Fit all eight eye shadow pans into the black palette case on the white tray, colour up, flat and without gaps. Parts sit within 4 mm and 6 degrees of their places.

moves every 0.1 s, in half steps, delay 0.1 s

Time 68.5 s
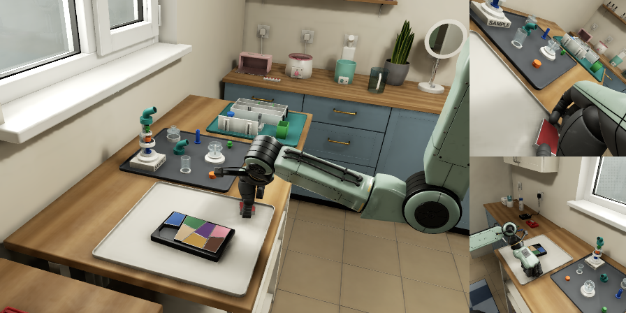C527 R516651471500600500501500600022t522527629i522584631m508553584r487548575e600600408

R496472497500492498500t500508498m500500496r500500497
R489482492500480498500m500500496r500501497
R480490486500464500500
R471496481500452500500m500500497r500501497
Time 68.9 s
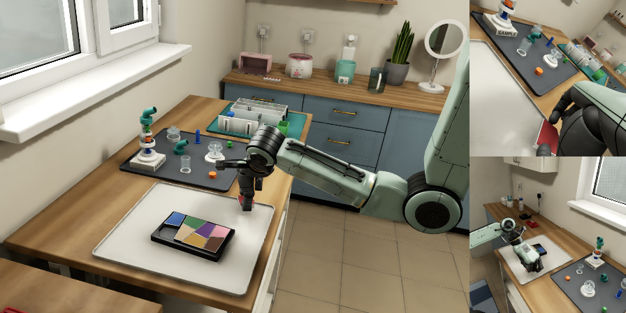C527 R514645469500600500490500600022t522527629i522584631m508553579r487549571e600600408

R465500478500442500500
R464500476500436502500m500501498r500501498
R464502476498434502500
R462502475498434502500t500508497r500502499
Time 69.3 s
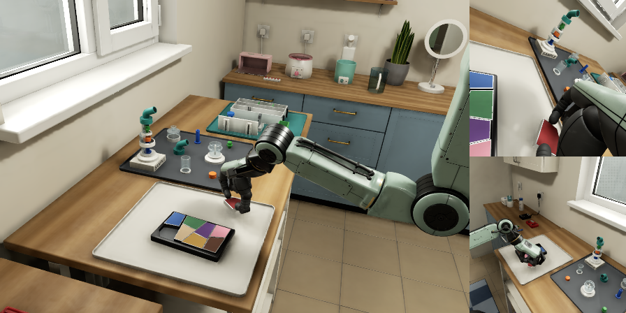C527 R506645464501600500447500585022t522527629i522584631m508553576r487550568e604600407

R460502475500436502500
R462502475500436502500
R462502475500434502500
R462502475500434502500
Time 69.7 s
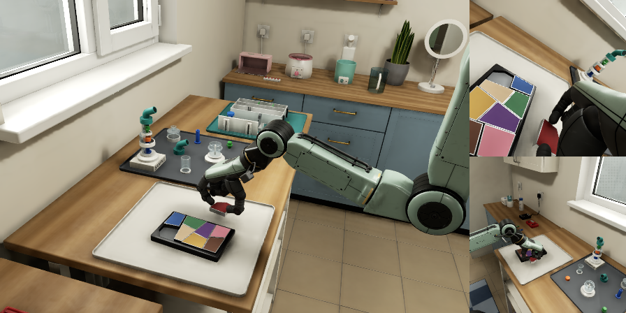C527 R498645458501600501413500549023t522527629i522584631m508554576r487552568e602600407

R462502475498436502500
R462502475498434500500
R462502475498434500500
R462502475498434500500
